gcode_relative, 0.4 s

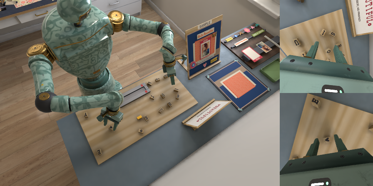R 598 -150 66, 18 -38 -91, -90 -43 0, 50. L 609 312 131, 40 6 -92, 72 -64 27, 50. Base. Camera 870 -184 913, -35 31 -88, 62 79 3

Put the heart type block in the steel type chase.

T2 G91 G1 X57.7 Y5.9 Z-36.3 A12.3 B4.9 C-6.2 S50.3
